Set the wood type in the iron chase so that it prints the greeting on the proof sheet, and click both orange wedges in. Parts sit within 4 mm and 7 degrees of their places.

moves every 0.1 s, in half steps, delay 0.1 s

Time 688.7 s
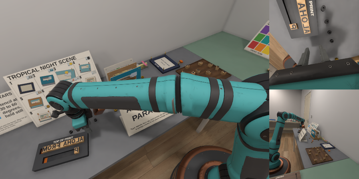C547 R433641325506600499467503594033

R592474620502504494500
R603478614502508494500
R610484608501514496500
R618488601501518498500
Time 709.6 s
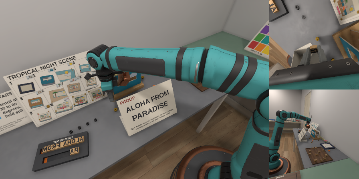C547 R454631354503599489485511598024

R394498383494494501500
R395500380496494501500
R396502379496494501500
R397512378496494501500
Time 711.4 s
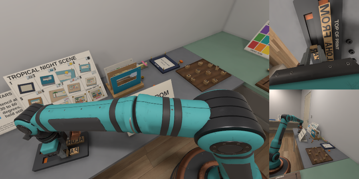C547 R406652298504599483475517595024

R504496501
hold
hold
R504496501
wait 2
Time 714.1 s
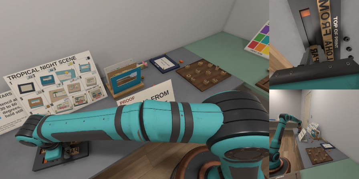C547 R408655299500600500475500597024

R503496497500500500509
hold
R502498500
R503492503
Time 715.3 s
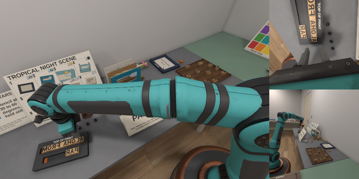C547 R424634317500600500459500591033

R611478614501466498500
R612488615501466498500
R612496612503466499500
R613498611502466501500
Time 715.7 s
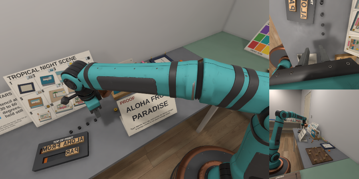C547 R444631337500600499440501580033

R617498607502466501500
R618498605501466498500
R621498603501466499500
R622498599501468499500
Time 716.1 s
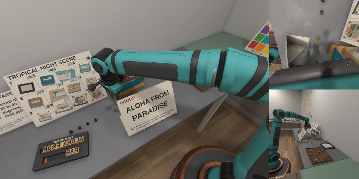C547 R464631356500600499425500566033

R625498596502468499500
R625498593502466499500
R627498590502466499500
R631498589503466501500
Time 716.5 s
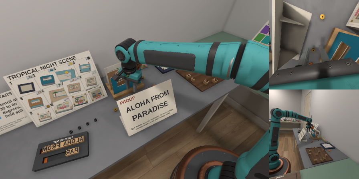C547 R485631373500600499413501549033

R634498585503466501500
R636500582502466499500
R637498578502466499500
R640498575501466497500
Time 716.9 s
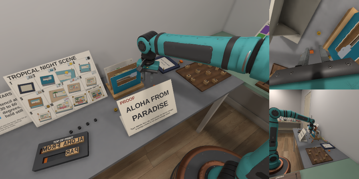C547 R509631388500600499405500530033

R641498572502466499500
R641500570500466498500
R644500568500466500500
R645500567500466498500
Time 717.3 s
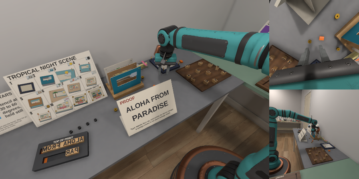C547 R533631401499600499400500509033

R647510564502468498500
R647524561502468498500
R646546561502466498500
R642564558502466498500
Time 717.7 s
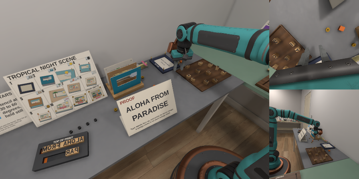C547 R559633412500600499401499489033

R621576549500472498500
R595578537500480498500
R557564522500488498500
R527546509
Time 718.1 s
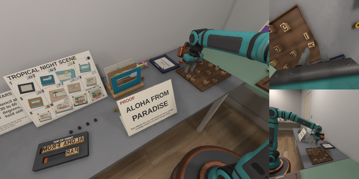C547 R580647421500600499404500473033

R506522502
hold
hold
hold
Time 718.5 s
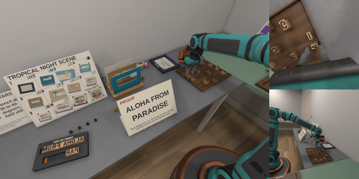C547 R582651421500600500404500472033

hold
hold
R499498498
R497498497
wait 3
R499510498500502500500
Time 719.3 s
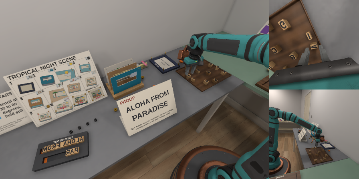C547 R581651421501600500404500472033

R499522496500504500500
R499530496500506500500
R499524496
hold
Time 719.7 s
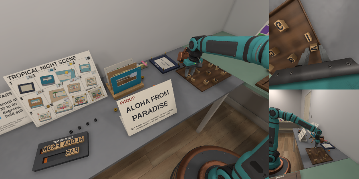C547 R581655421501600499403500474033

R499504498
R501498498
R501498498502500501467
hold
hold
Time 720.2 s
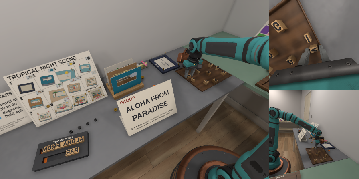C547 R581657421500600500403500474033

hold
hold
hold
hold
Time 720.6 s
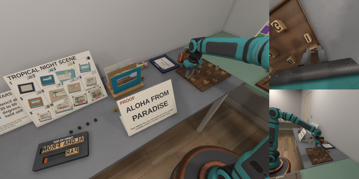C547 R581657421500600500403500474024

hold
R493480494500496500500
R483464487499492502500
R463454476499486502500
R445460466499484502500
R426468454499482502500
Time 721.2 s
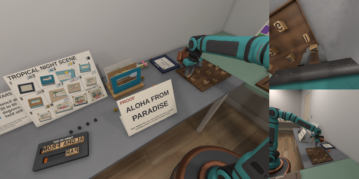C547 R578652420500600500404500470024

R410474446499482502500
R395476438499480504500
R385476432499478504500
R377472426500474504500
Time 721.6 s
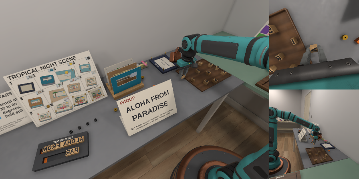C547 R564647411499600500408499460024

R371470422500474504500
R365468421500472504500
R363468421498472503500
R362468419497472505500
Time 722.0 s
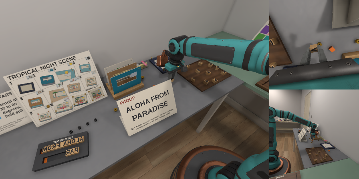C547 R541643398498600500416498446024

R362468418496472505500
R362468417498470506500
R362470416497470503500
R362472416497468503500
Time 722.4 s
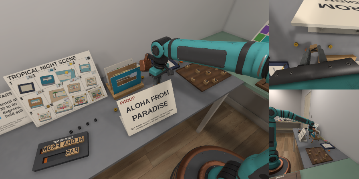C547 R517637384496600498427496432024

R363474418496468504500
R364478417497468505500
R366480417497468505500
R367484413495468503500
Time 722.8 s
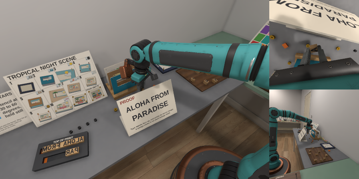C547 R492633370495600496442494419024

R369490413495468503500
R369496411495468503500
R371500408495468503500
R370506405495466502500
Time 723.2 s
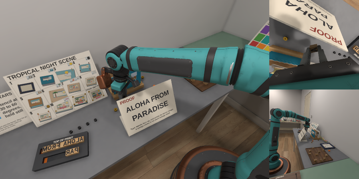C547 R469631354495600493459491409024

R372512402494466502500
R372520399494466502500
R373524400494468502500
R374528400494468501500
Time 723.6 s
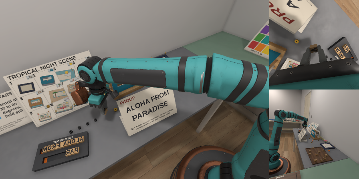C547 R446633337497599489479489403024

R374530401496468503500
R378532404496468502500
R384534405496470502500
R393536411494472500500
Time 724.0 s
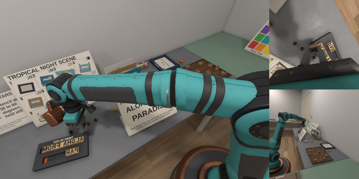C547 R424639319499599487498487401024

R403538417494472500500
R421536428496476500500
R443536437496478500500
R471532451496482499500
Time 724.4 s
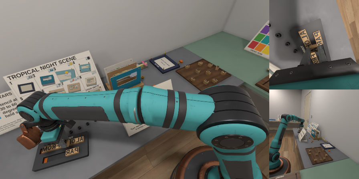C547 R406646304502599484515484402024

R493530464498486500500
R502516480
R504506491
hold
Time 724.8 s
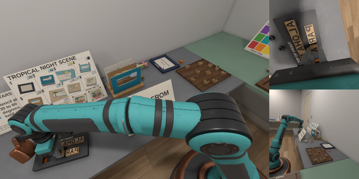C547 R402652297504599483524483404024

R502498500498500500500
hold
hold
R504502499
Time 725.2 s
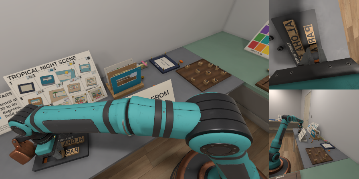C547 R402652297504598483524482405024

R504506501
R505506503
R502502507502500500500
R505502505510500502500
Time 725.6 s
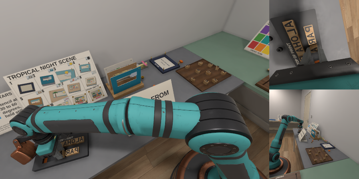C547 R402653297505598483524482405024

R506504501517500504500
R509508498525500506500
R509510496527500509500
R507506496519500507500
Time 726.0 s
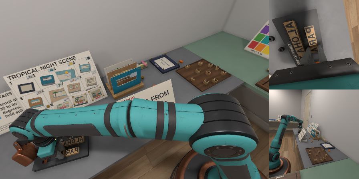C547 R403654298503600491525491403024

hold
hold
hold
hold
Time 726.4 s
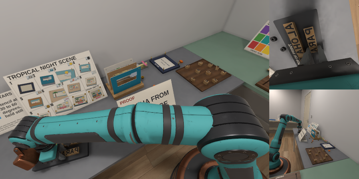C547 R403656297500600500525500403024

hold
R505498497500500500500
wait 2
R505498497500500500510
R505498497498500500509
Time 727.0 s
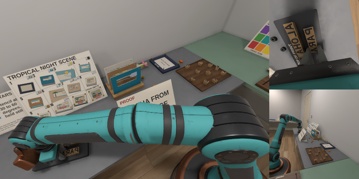C547 R403656297500600500524500403024

hold
hold
R506494501
R518480502500500498500
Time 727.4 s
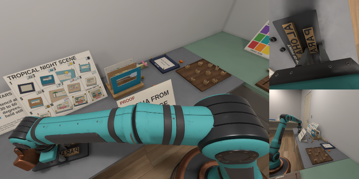C547 R404656297500600499524499403033

R531464508
R545450519
R551446535499502498500
R559448554
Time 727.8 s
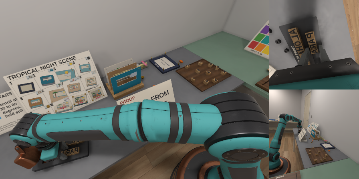C547 R408651298501600500524499403033

R563448569499502496500
R571452581499502496500
R578452590499504496500
R585456595499506496500
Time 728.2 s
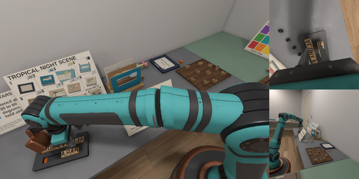C547 R418642309503600499523498403033

R593458600501508496500
R597462602501508496500
R602464603501510496500
R608468604501512496500
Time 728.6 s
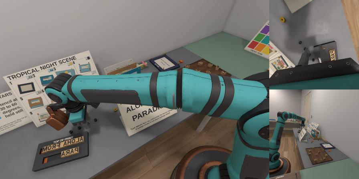C547 R434635327505600498519497402033

R611470605501514496500
R615476603501514496500
R618478600500516496500
R620482597502518498500
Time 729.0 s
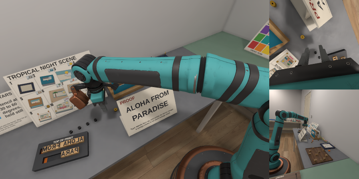C547 R453631346507600497511496401033

R622482598502518498500
R623486596502520498500
R624486596502520498500
R623490595502522498500
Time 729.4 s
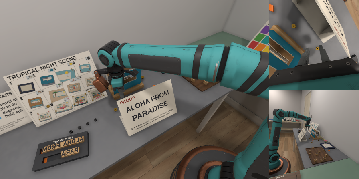C547 R474628363507600496500496400033

R624490594502524498500
R623494593502526498500
R623498592502526500500
R624502594502528500500
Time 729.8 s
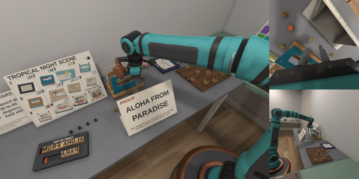C547 R496627380507600496486497401033

R625506593504530499500
R625512591504532499500
R623518591504532501500
R623526591503534501500
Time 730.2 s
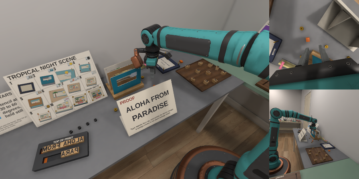C547 R517628396506600495468498405033

R623532591503534501500
R621536590503536501500
R622538588504538500500
R619540586504540500500
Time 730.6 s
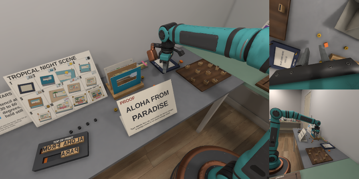C547 R539633412504600495449498414033

R616542585504540499500
R613542584504538502500
R611540581504536502500
R605538576504536501500
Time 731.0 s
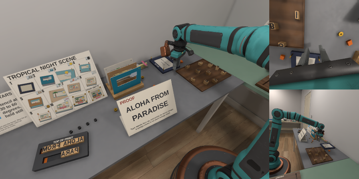C547 R560640427502600496430498429033

R598536571506534500500
R587532564506532499500
R580528557506528499500
R567522548503524499500
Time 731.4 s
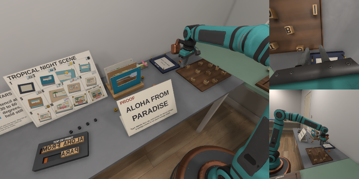C547 R578647440500600498417499445033

R554518539503520499500
R531510522
hold
hold
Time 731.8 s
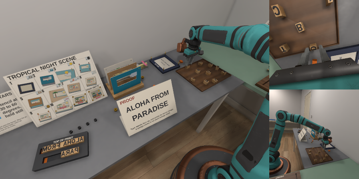C547 R588651448500600499410499456033

hold
R498498499
hold
hold
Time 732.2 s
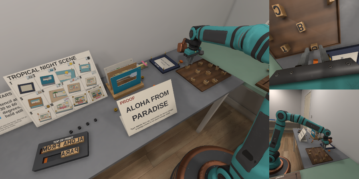C547 R588651448500600499410500456033

hold
R496498498
hold
hold
hold
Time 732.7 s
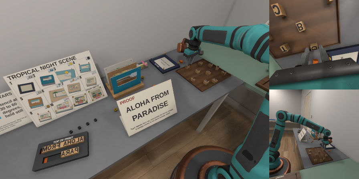C547 R588651448500600499410500456033

hold
R501508498
R500520500500502500500
R500528500
R499524497
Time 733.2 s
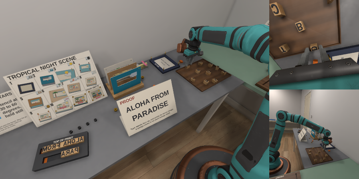C547 R588653448500600500410500456033

R500512496
hold
hold
R498496499502500501467
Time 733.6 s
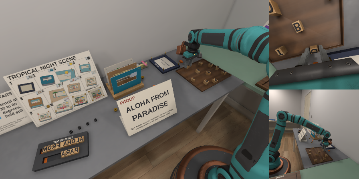C547 R588657448500600499410500457033

hold
hold
hold
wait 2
R495462493500502500500
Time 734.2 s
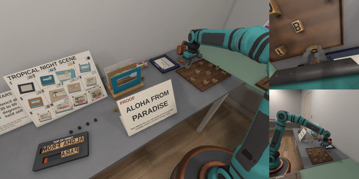C547 R588657449500600500410500457024

R483428485501504498500
R454400467501512498500
R423404447501518498500
R394416429501526498500
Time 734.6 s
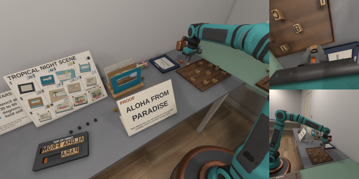C547 R583645445501600500408501461024

R378428418501530498500
R370444413501532498500
R368460411499532498500
R368476409499532498500
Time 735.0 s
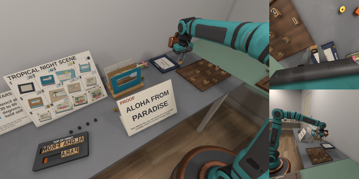C547 R562633431502600501402503478024

R367488408498532498500
R368494408500534498500
R368498407500534498500
R370500408500534498500
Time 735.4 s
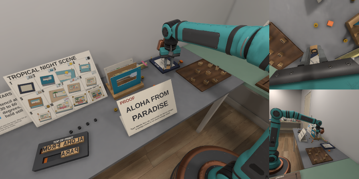C547 R538631416505600500400505498024

R371500407498532498500
R372500405498532498500
R373498405498532498500
R373498405500534498500
